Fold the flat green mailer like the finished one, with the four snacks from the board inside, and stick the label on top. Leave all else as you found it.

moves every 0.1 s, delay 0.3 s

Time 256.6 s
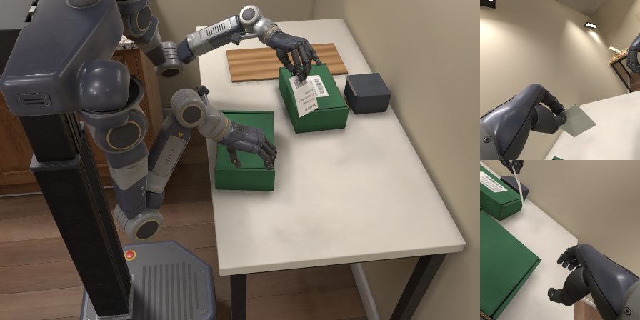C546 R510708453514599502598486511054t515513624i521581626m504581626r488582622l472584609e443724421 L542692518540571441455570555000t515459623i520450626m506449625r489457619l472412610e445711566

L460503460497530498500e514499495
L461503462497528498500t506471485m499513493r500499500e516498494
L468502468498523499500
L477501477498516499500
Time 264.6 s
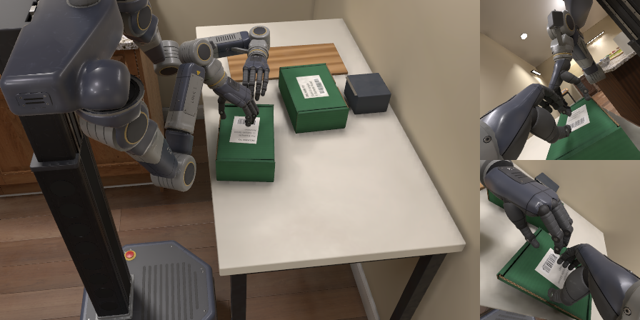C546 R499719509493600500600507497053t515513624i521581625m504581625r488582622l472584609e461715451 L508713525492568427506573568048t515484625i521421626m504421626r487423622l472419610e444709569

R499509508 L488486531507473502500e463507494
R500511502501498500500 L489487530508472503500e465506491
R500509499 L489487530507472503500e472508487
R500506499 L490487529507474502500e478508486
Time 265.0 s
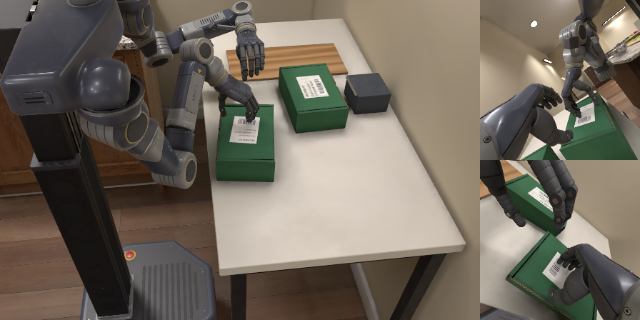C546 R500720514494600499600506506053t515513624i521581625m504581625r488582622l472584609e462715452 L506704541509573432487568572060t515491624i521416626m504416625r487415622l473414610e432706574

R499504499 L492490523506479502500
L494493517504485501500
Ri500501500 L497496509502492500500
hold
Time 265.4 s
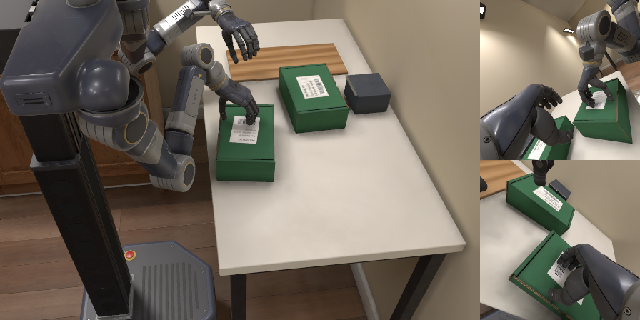C546 R500724515494600500600506507053t515513624i521580625m504581625r488582622l472584609e461716451 L503698556532581450454559567060t515491624i521416626m504416625r487415622l473414610e419710569

hold
Rm501500501
Ri500502500
Ri500502501
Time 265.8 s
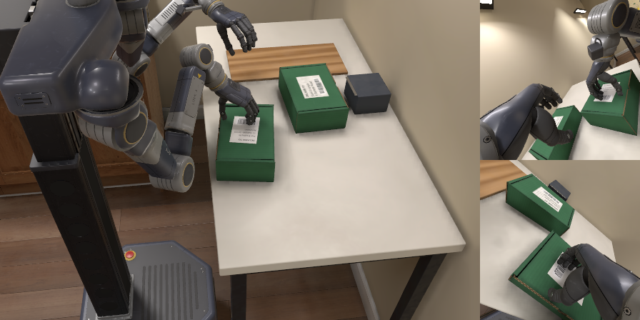C546 R500724515495600500600505507053t515513624i521580625m504581625r488582622l472584609e461716450 L501696561538583458444556561060t515491624i521416626m504416625r487415622l473414610e416710567

R499499499t500494500i500509500m500506501r500505500l501503501
R499493499i500510500m500508501
R500482496500500500500m500508500
R501471490i500501500m500502499l500502500
R503471476500498499500i500497500m500499499
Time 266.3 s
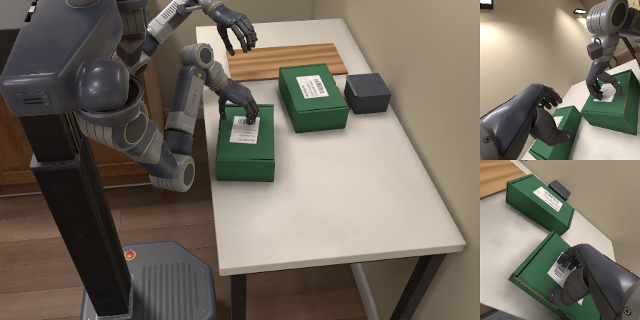C546 R500723515494600500600506507060t515510624i521585625m504584626r487585622l472587609e461716451 L501696561537583458445556561060t515491624i521416626m504416625r487415622l473414610e416710567

R507479457501496497500m500498500
R510486444501495496500
R511489439500495496500
R511490440500495496500
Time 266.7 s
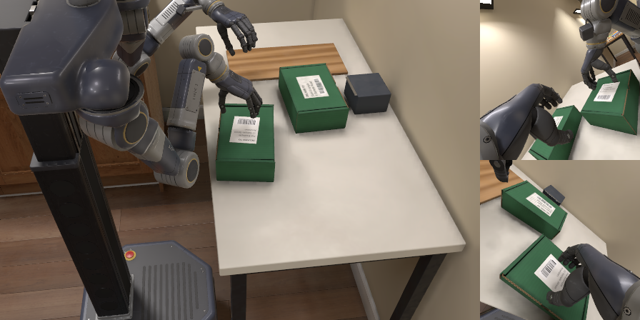C546 R501713508496600500599504510066t515507624i521588625m504588625r487587622l473588610e463714452 L501697561537583458445556561060t515491624i521416626m504416625r487415622l473414610e416710567

R511490441500495496500
R511490440501495496500
R511490440501495496500
R511491440500495496500
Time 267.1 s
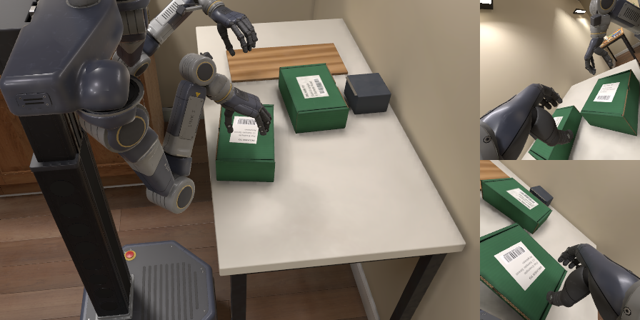C546 R507708482502600501598498517065t515507624i521587625m504587625r487587622l473588610e460720439 L501696561537583458445556562060t515491624i521416626m504416625r487415622l473414610e416710567

R511491440500495496500
R511490439500495496500
R511490440500495496500
R510491448500495497500
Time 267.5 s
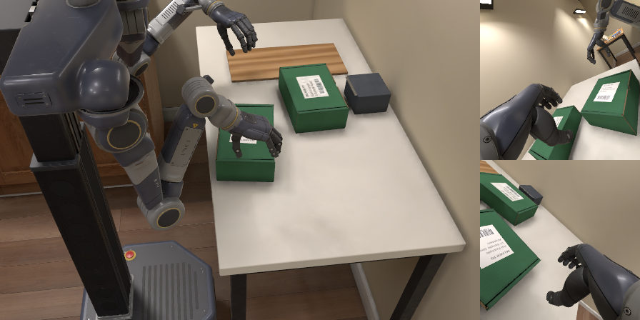C546 R513704456507600503597492525065t515507624i521587625m504587625r487587622l473588610e455723429 L501696561537583458445556561060t515491624i521416626m504416625r487415622l473414610e416710567

R507494461500496497500
R505496471500497498500
R504496474500498498500e511497489
R504495474500498498500e508498478
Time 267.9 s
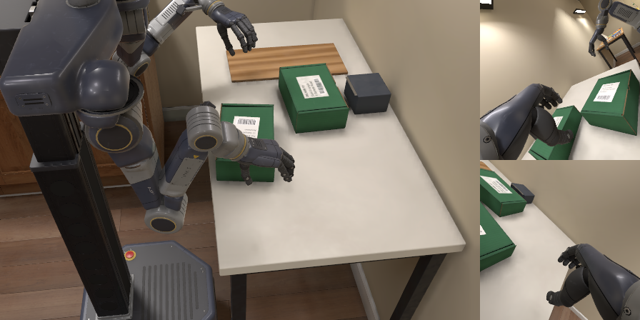C546 R518700432512599505594487532065t515507624i521587625m504587625r487587622l473588610e459722426 L501696561537583458445556561060t515491624i521416626m504416625r487415622l473414610e416710567

R504495472500498498500e506497472
R504496471501498499500e505497474
R503497480e503497484
Re500499495
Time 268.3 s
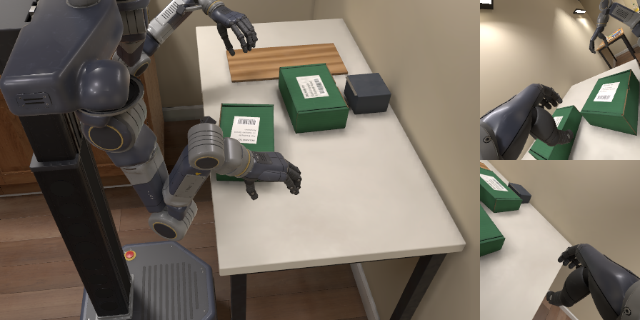C546 R520698420515599506592484535065t515507624i521587625m504587625r487587622l473588610e464721420 L501696561537583458445556561060t515491624i521416626m504416625r487415622l473414610e416710567

hold
hold
hold
R499500499
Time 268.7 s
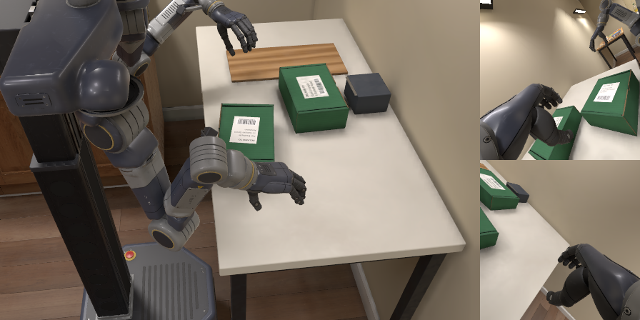C546 R522697414516599507591483537065t515507624i521587625m504587625r487587622l473588610e465720413 L501696560537583458445556562060t515491624i521416626m504416625r487415622l473414610e416710567

hold
hold
hold
hold
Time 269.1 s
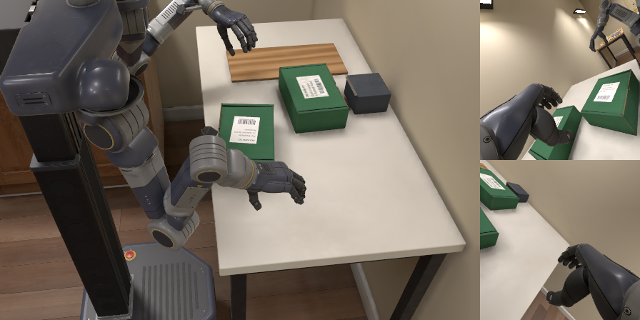C546 R522697414516599507592483536065t515507624i521587625m504587625r487587622l473588610e465720413 L501696561537583458445556562060t515491624i521416626m504416625r487415622l473414610e416710567

hold
hold
hold
hold
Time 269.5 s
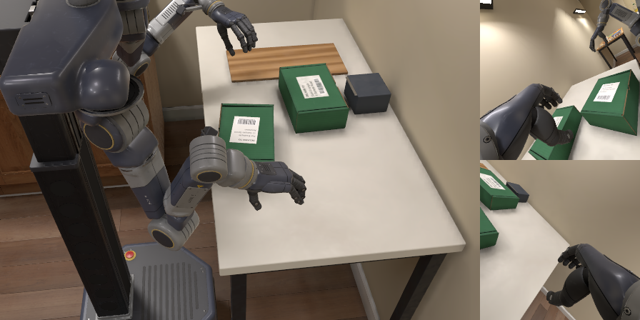C546 R522697414516599507592483536065t515507624i521587625m504587625r487587622l473588610e465720413 L501696561537583458445556562060t515491624i521416626m504416625r487415622l473414610e416710567

hold
hold
hold
hold
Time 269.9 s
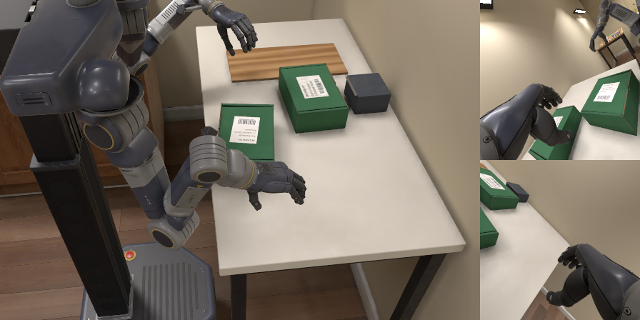C546 R522697414516599507592483536065t515507624i521587625m504587625r487587622l473588610e465720413 L501696561537583458445556562060t515491624i521416626m504416625r487415622l473414610e416710567

done
